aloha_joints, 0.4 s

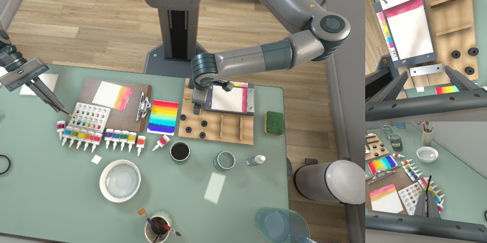R joints 99 72 -99 108 -79 46 -13, 653 -340 140, 48 48 -73, 71 -70 0, 5. L joints 94 39 -97 115 -83 87 -20, 513 168 49, -12 1 -99, 99 -9 -12, 120. Torso joints 555. Base. Camera 863 145 770, -31 -5 -95, -12 99 -1
[1.636, 0.679, -1.690, 1.999, -1.447, 1.513, -0.352, 0.93, 1.724, 1.252, -1.729, 1.887, -1.384, 0.804, -0.222, 0.04, 0.555, 0.000, 0.000, 0.000]

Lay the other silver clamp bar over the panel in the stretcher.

[1.605, 0.675, -1.703, 1.989, -1.470, 1.499, -0.356, 0.93, 1.724, 1.252, -1.729, 1.888, -1.384, 0.804, -0.223, 0.00, 0.555, 0.000, 0.000, 0.000]
